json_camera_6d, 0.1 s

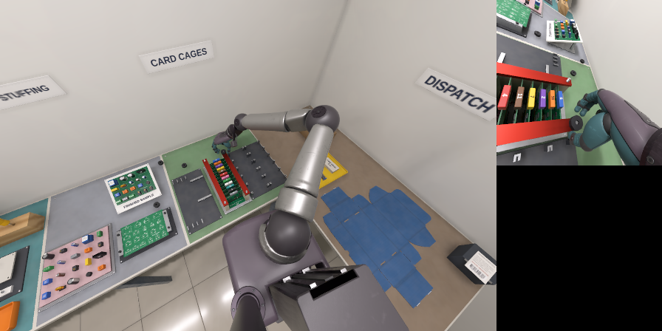R -141 -80 921, 0 55 84, -100 -8 5, 38, tips 15 20 124, 24 74 125, 7 73 125, -10 40 66, -21 39 60. Base. Camera 824, 0 -55 -84
{"arm": {"position": [-0.141, -0.080, 0.921], "rotation": [-0.090, 0.832, -0.547, -0.996, -0.076, 0.048], "gripper": 0.038, "thumb": [0.015, 0.020, 0.124], "index": [0.024, 0.074, 0.125], "middle": [0.007, 0.073, 0.125], "ring": [-0.010, 0.040, 0.066], "little": [-0.021, 0.039, 0.060]}, "base": [0.000, 0.000, 0.000]}

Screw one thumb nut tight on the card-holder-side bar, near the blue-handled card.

{"arm": {"position": [-0.142, -0.080, 0.921], "rotation": [0.182, 0.821, -0.541, -0.983, 0.151, -0.101], "gripper": 0.038, "thumb": [0.015, 0.020, 0.124], "index": [0.024, 0.074, 0.125], "middle": [0.007, 0.073, 0.125], "ring": [-0.010, 0.040, 0.067], "little": [-0.022, 0.039, 0.059]}, "base": [0.000, 0.000, 0.000]}
